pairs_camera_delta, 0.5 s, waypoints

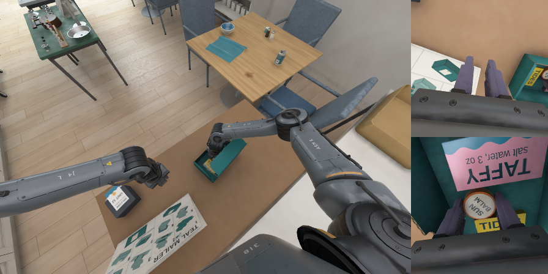R 55 125 876, 0 42 91, 72 63 -29, 51. L -203 199 653, 0 42 91, 67 -67 31, 23. Base. Camera 867, 0 -42 -91

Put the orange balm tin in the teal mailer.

R: position x=+0 y=+0 z=+0 rotation rx=+0.1 ry=-0.1 rz=+0.0 grip=+15 | L: position x=+0 y=+0 z=+0 | base forward=+0 left=+0 turn_left=+0.0
